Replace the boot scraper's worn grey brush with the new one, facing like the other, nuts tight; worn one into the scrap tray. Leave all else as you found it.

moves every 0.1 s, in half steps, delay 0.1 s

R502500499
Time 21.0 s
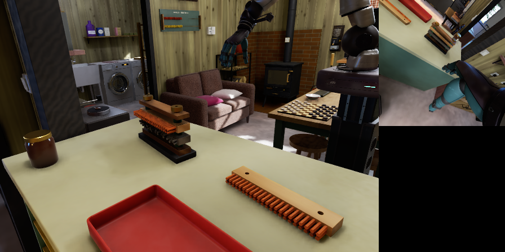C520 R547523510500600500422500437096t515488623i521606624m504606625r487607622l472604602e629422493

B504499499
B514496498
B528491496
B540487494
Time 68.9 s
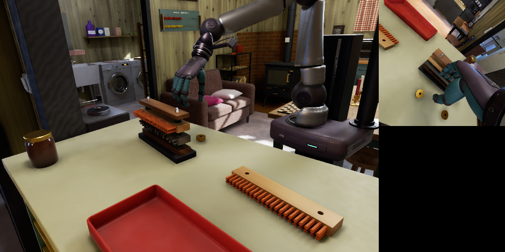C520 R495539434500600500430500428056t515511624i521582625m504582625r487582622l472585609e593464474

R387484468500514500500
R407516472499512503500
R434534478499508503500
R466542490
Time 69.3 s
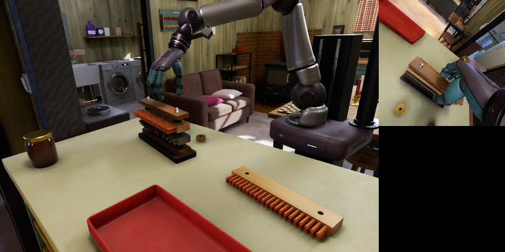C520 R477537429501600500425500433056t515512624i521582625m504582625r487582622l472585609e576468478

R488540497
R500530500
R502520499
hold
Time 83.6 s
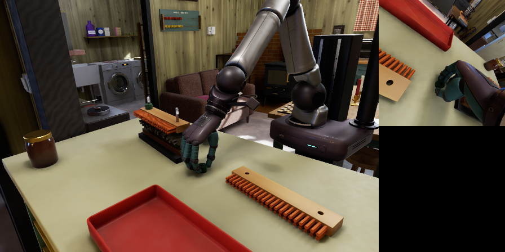C520 R503574388500600500419500441026t515527624i522568626m504568625r487563621l472565609e573469459

R499418507r500509500
R493394514
R486382522l500502500
R475380536i499500500
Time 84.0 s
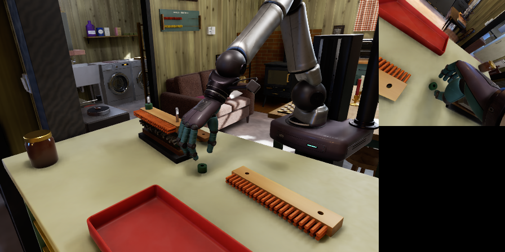C520 R502560390500600500419500441037t515521624i522573626m504573625r487573621l472575609e579466464

R464386550
R452400567
R443416580e508500531
R436432593e496504533
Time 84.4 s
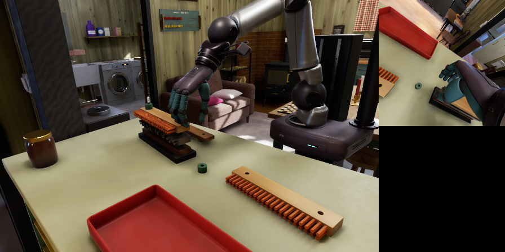C520 R496541398500600500419500441037t515521624i521573626m504573625r487574621l472575609e584465469

R430448600e483506535
R426464604
R424476605
R425486607
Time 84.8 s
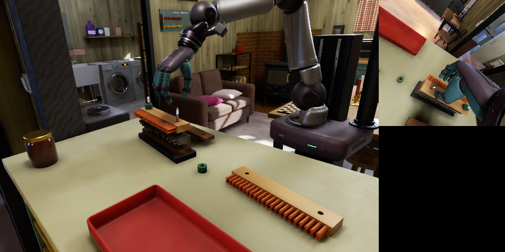C520 R484532415500600500419500441037t515521624i521573626m504573625r487574621l472575609e580466475

R423494608
R424504610
R425512607
R433524596
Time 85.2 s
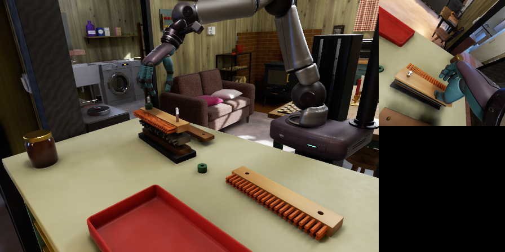C520 R470532434500600500419500441037t515521624i521573626m504573625r487574621l472575609e572470482

R445536580e454534542
R465552552
R483560528
R496556511
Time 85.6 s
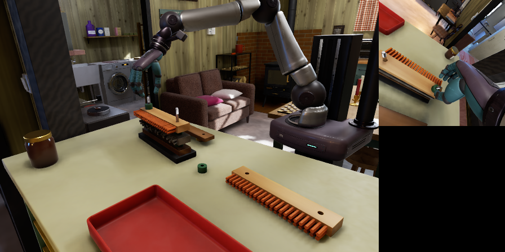C520 R461539446500600500419500441037t515521624i521573626m504573625r487574621l472575609e566475488

R502546504
R503530501
R503520501
hold
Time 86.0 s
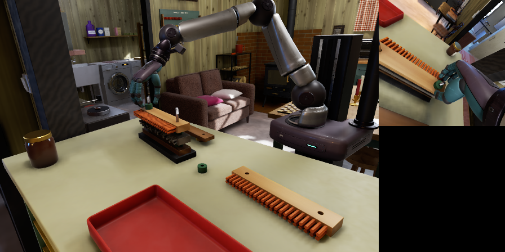C520 R461546447500600500419500441037t515521624i521573626m504573625r487574621l472575609e564477489

hold
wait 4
R504498498
hold
hold
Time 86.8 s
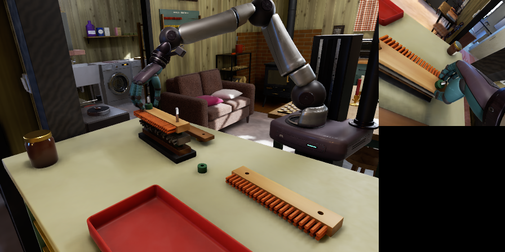C520 R461547447500600500419500441037t515521624i521573626m504573625r487574621l472575609e564477489

hold
Rt500505500i500493500m500495500r500494500l500494500
Rt500501500i500498500m500500501
Rt500506499i500496499m500499500r500494500l500494500
Rt500504500i500494500m500495500r500495500l500495500
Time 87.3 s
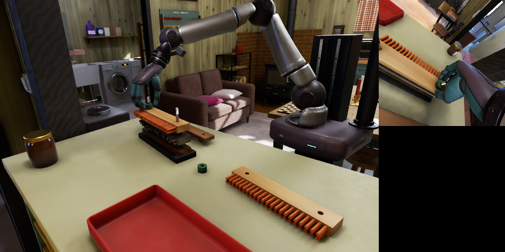C520 R461547447500600500419500441032t515523624i521569626m504571625r487568621l472570609e564477489

Rt500503500i500495500m500495500r500495500l500495500
Rt500502501i500496500m500495500r500496500
Rt500503501i500497500m500495500
Rt500504500
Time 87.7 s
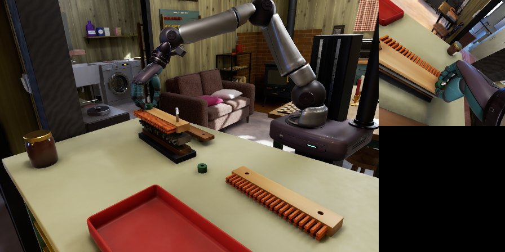C520 R461547447500600500419500441023t515527624i521564625m504566625r487563621l472565609e564477489

Rm500499500
Rt500507498i500496499m500499499r500496500l500496500
Rt501509497i500495498
R503492501i500495498
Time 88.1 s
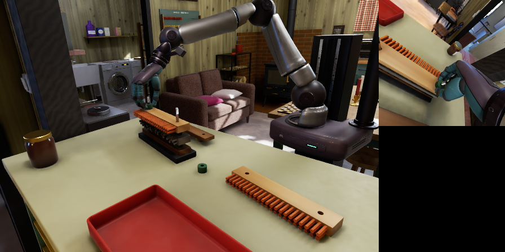C520 R461547447500600500419500441018t515530624i521563626m504563625r487560621l472563609e564477489

R503484501t501510497i500493498m500497499r500497500l501497500
R503466501
R503448501
R503430501
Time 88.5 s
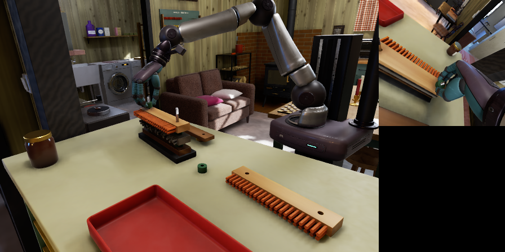C520 R461544447500600500419500441017t515530624i521562625m504563625r487557621l473559609e565476489

R501422502t501511497m501496499
R493428512t501512497i499492498
R483442528t501513497
R468470549
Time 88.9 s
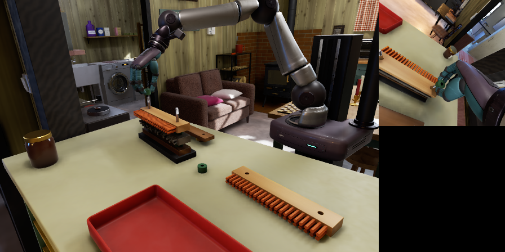C520 R460532448500600500419500441017t515531624i521562625m504563625r487557621l473559609e566475488

R459502562i500491497
R457548563t501511497i500492497
R461586557t501509498i500493498
R472616542t501508498i499494499
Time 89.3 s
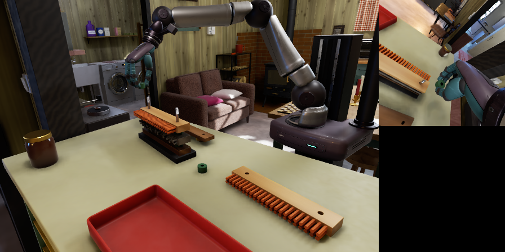C520 R453534457500600500419500441017t515531624i521562625m504563625r487557621l473559609e560480492

R481630529m500497499e466538536
R491636518t501507498i499495498e468538535
R496634511t501506498m500498499
R501620506t501505499i500496499
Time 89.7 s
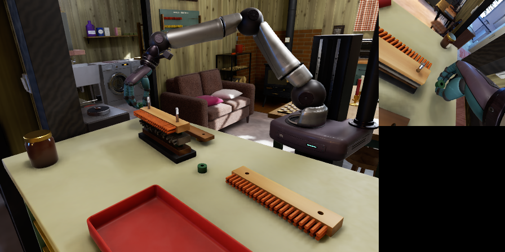C520 R449557463500600500419500441017t515530624i521562626m504563625r487557621l473559609e554487498

R502600504t501507499i500496499
R503570501t501511497i500493498m500497499
R502544499
R504522498t501509497i499494498
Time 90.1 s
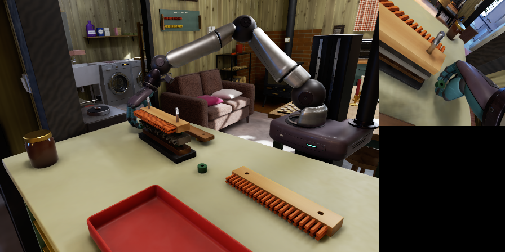C520 R449573463500600500419500441017t516530624i521562625m504563625r487557621l473559609e550491500

Rt501508498
hold
Rt501510498
Rt501511497i500493498
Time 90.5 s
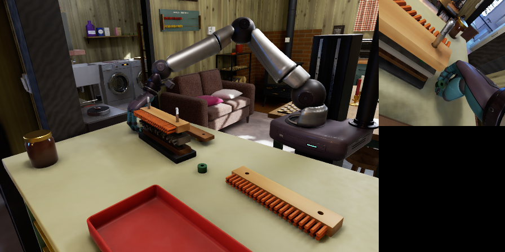C520 R449575463500600500419500441017t515530624i521562625m504563625r487557621l473559609e550492500

hold
Rt500505499i500497499m500499500
R502496499t500499500i499500500m500499500
Rt500497500i500502500m500502500r500502500l500502500
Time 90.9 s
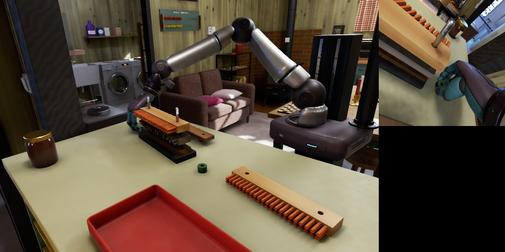C520 R449575463500600500419500441018t515530624i521562625m504563625r487557621l473559609e550492500

Rt500496500i500504500m500504500r500505500l500505500
R503490501t500490500i500511500m500511500r500517500l500515500
R503480501t500480500i500522500m500520500r500523500l500523501
R502458499t500473500i500528500m500526500r500529501l499529498
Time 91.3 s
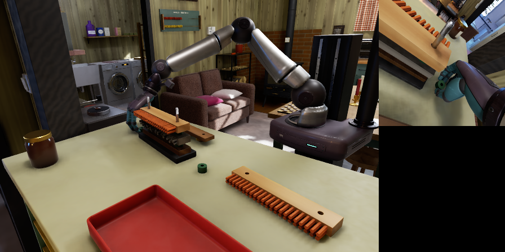C520 R449574463500600500419500441033t515522625i521570626m504571625r487568622l473569610e550491500

R504432498m500520500l500522496
R509408491m500512499r500515499
R515390480500498500500l500505498
R527386463500496500500m500502500
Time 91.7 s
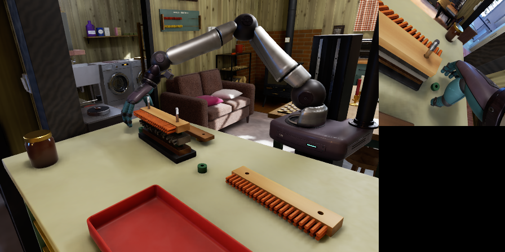C520 R449563463500600500419500441081t515498625i521595626m504595625r487594622l472595606e554486497

R537392443500494500500l500501500
R551412425500494500500l500499500
R559434410500494500500l501500500
R565458400500492500500e539464466
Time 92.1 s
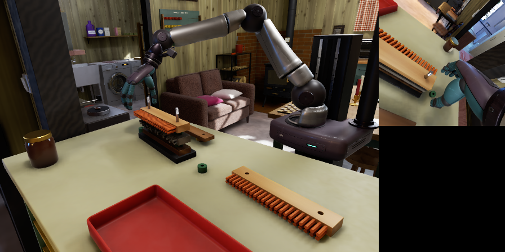C520 R455546453500600500421500439083t515498624i521595626m504596625r487596621l472596606e561479491

R569478394500492500500l500500501
R566496397500492500500l499500500
R563512404500492500500
R551526425l500501500
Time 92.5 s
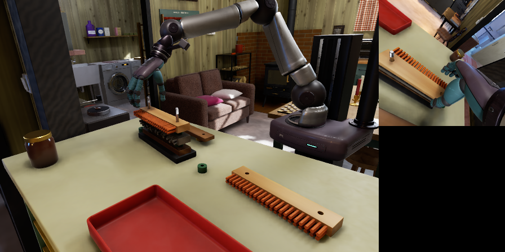C520 R466542435500600500424500435083t515498624i521595626m504596625r487596621l472595607e567473485

R533538453499496498500
R518542478
R507540492
R504532498
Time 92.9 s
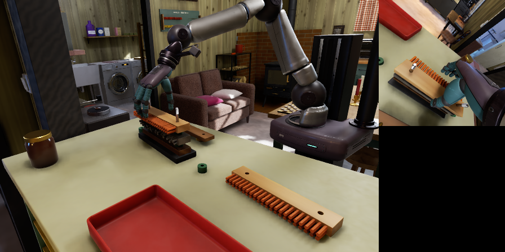C520 R471549426500600500425500434083t515498624i521595626m504596625r487596621l472596606e567473483

R504522500
R503512501
hold
hold
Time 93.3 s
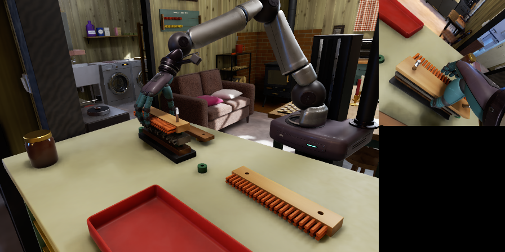C520 R472552426500600500425500434083t515498624i521595626m504596625r487596621l472596606e566474483

hold
hold
R501500502t500505500i500496500m500495500r500494500l500498501
R500500500
Rt500505500i500496500m500495500r500494500l500498501
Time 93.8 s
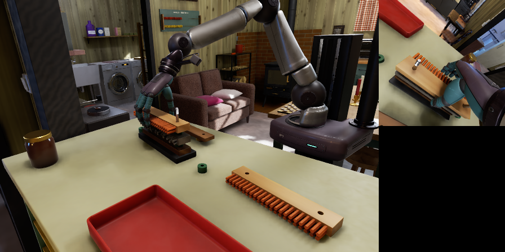C520 R471553426500600500425500433076t515501625i521592626m504592625r487592621l472595607e565474483

Rt500504500i500496500m500495500r500494500l500496502
Rt500504500i500496500m500495500r500494500l500496502
Rt500504500i500496500m500495500r500494500l500496501
Rt500499500i500496500m500495500r500495500l500495501
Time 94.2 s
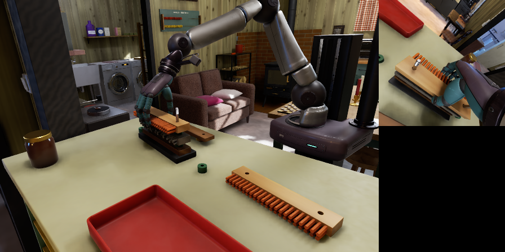C520 R471553426500600500425500433067t515505624i521588625m504587625r487585621l472589609e565474483

Ri500501500m500499500r500495500l500496500
Rt500511500i500496500m500499500r500499500l500498499
Rt501524499i500491500m500497499r500499500
Rt501531497i500486500m500493499r501496500
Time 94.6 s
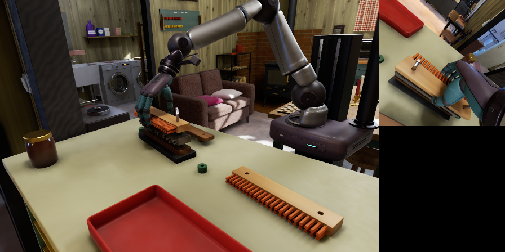C520 R471553426500600500425500433065t516506625i521587625m504586625r487584621l473583610e565474483

Rt501528497m500492499
Ri500484499m500490499l500499500
hold
hold
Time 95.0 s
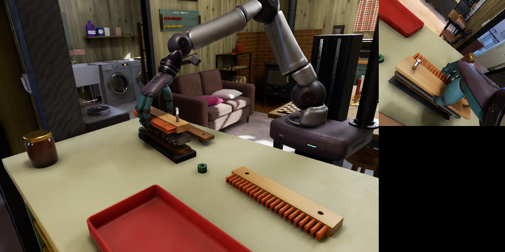C520 R471553426500600500425500433064t516507625i521586626m504585625r488583622l473583609e565474483

R503498501t500528496m500492499
R503490501
R504482503
R501472502
R501468502
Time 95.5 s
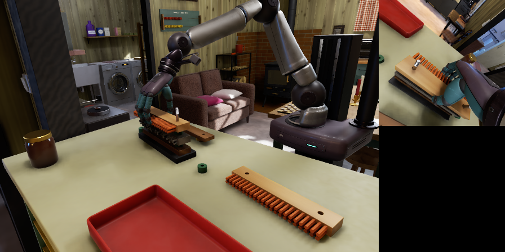C520 R471551426501600500425500433064t516507625i521586626m504585625r488583622l473583609e566473483

R502464499
R503464501
R503462501
R503464501
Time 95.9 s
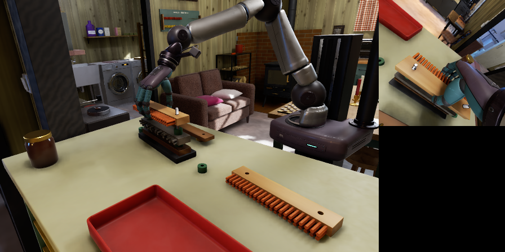C520 R471546426500600500425500433064t516507625i521586626m504585625r488583622l473583609e568472483

R503466501
R503466501
R501464502
R503464501
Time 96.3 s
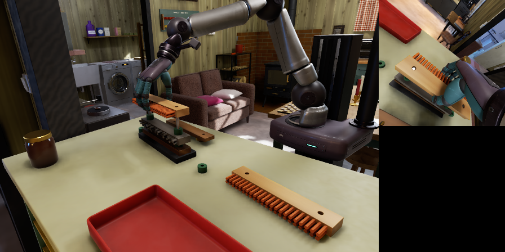C520 R471540426500600500425500433064t516507625i521586626m504585625r488583622l473583609e569472482

R503466501
R503470501
R503480501
hold
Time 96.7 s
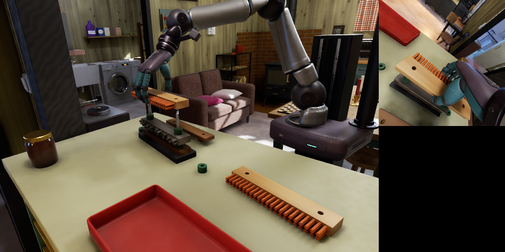C520 R471535426500600500425500433064t516507625i521586626m504585625r488583622l473583609e570471481

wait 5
R501498502
hold
hold
R509490496
R522482490
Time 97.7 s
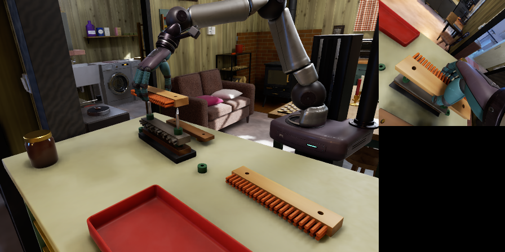C520 R471534426500600500425500433064t516507625i521586626m504585625r488583622l473583609e570471481

R548476475
R574478460e560476482
R598482444501498502500e578470474
R611486436
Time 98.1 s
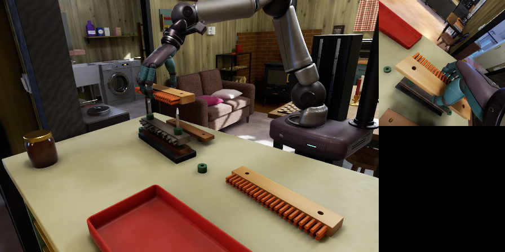C520 R479531421500600500425500433064t516507625i521586626m504585625r488583622l473583609e579467478

R618490432
R620494431
R620498431
R621500433
